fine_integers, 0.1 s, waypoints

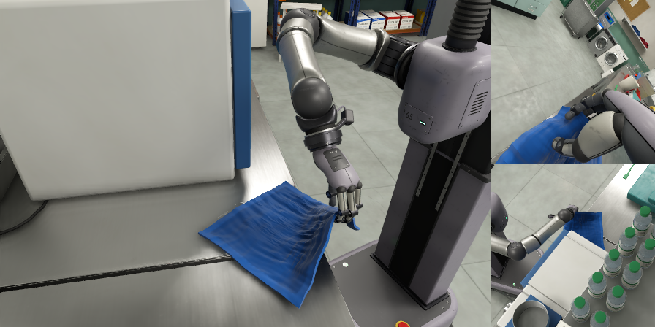R 469 144 975, 1 5 -100, 5 100 5, 29, tips 13 19 104, 17 59 105, 3 61 105, -11 60 102. Camera 846 498 1437, -37 -71 -60, -88 47 0
46915,14350,97471,794,31351,743,2856,1250,1910,10443,1746,5934,10500,333,6117,10520,-1055,6001,10214

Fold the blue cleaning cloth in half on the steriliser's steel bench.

47511,14530,94992,803,31353,741,2807,1258,1834,10443,1784,6044,10497,333,5717,10520,-1096,5864,10257
